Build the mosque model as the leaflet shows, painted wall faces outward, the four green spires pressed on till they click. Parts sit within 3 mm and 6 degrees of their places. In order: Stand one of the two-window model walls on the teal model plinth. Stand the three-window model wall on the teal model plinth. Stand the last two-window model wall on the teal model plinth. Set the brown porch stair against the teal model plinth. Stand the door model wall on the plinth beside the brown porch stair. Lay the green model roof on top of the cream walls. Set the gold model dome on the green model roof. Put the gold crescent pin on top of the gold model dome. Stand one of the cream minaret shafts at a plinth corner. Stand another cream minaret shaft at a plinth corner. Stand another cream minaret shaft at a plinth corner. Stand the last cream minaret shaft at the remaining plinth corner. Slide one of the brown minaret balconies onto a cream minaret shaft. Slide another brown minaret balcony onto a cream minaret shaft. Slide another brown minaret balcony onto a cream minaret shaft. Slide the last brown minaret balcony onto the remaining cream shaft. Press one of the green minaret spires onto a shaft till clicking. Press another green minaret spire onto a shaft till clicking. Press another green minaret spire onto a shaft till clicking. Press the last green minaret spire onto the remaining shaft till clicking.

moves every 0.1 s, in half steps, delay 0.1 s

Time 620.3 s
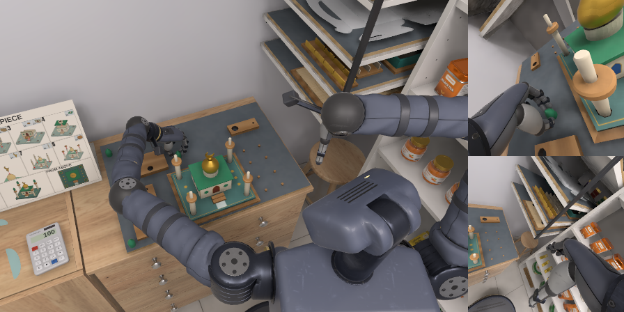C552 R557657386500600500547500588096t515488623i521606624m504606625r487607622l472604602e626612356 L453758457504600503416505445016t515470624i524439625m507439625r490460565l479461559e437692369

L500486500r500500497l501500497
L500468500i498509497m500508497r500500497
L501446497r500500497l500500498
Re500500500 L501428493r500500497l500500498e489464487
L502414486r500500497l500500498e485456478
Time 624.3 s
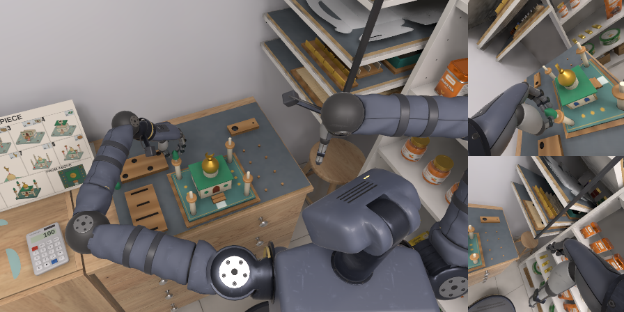C552 R557657386500600500547500588096t515488623i521606624m504606625r487607622l472604602e626612356 L456724430505600505416507445016t515469624i524438625m506439625r490457556l478458550e423681339

Lt500503500i499496500m500496500
Lt500504500i500496500m500496500
Lt500507500i500493500m500492500r500502504l500502504
Lt500505500r500501504l500501503
Lr500502507l501502505
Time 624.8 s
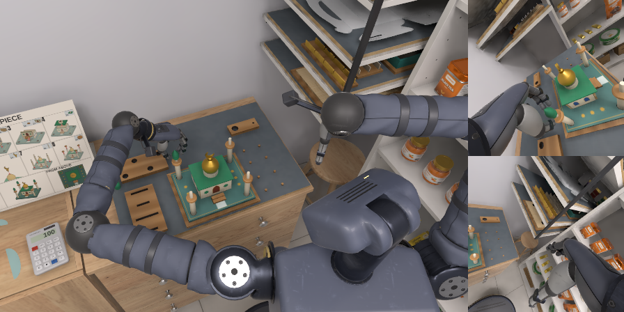C552 R557657386500600500547500588096t515488623i521606624m504606625r487607622l472604602e626612356 L456725430505600504416506445030t515476624i524430625m506431625r490459559l478460553e423681340

Ll501501503
L500496500r500500503
L500482500r500500502l500500502
L500464500t500501500m500499500r500500502
L497438495500502500500l500500502
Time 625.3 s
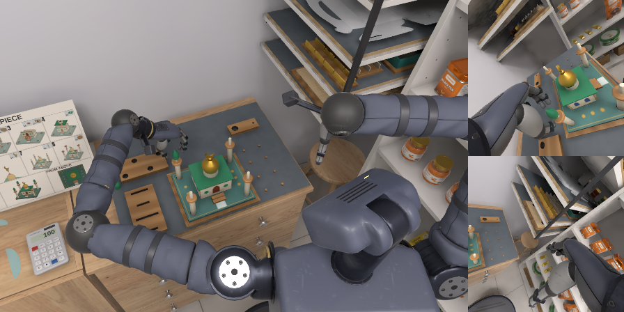C552 R557657386500600500547500588096t515488623i521606624m504606625r487607622l472604602e626612356 L456721430505600505416507445033t515477624i524429625m506429625r490460565l478461557e423681340

L492426484500506500500r500500501l500500502
L480454459500518500500r500500501
L465494432498528501500
L458526421497532499500
L455544420497534499500l501500500
